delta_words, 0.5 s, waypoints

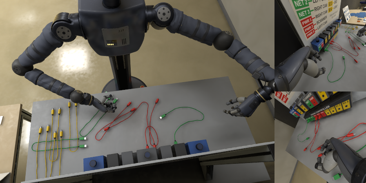R -126 986 375, 80 32 51, 35 43 -83, 13, tips 17 27 106, 18 67 108, 6 43 74, -10 40 66, -21 39 60. L 447 812 279, -41 88 23, 49 0 87, 15, tips 15 -25 124, 15 -68 125, 7 -43 74, -10 -40 66, -22 -39 60. Base. Camera 1108, 1 91 41, 100 -1 0

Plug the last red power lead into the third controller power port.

R right 29 down 35 away 12 tipnear 25 ccw 21 tipleft 11 open 1t500500500i500500500m500500500r500500500l500500500 L right 0 close 1t500501500i500500500m500500500r500500500l500500500
